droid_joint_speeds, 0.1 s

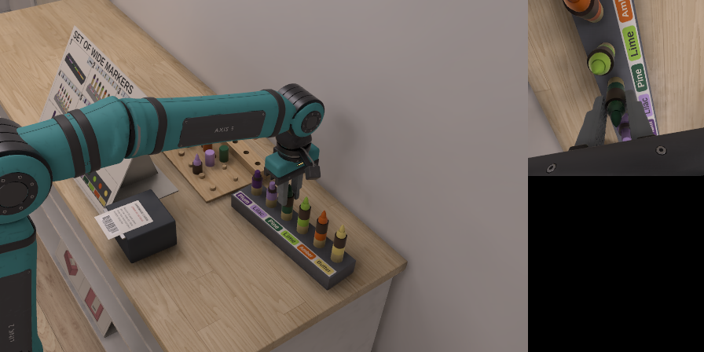R joints 1 6 99 0 75 -92, 707 -10 105, 1 0 -100, -100 -2 -1, 24. Base. Camera 61 -710 971, 48 59 -65, 80 -60 5

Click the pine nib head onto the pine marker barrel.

[0.00, -0.02, -0.09, 0.00, 0.11, 0.00, 1.00, 0.000, 0.000, 0.00]
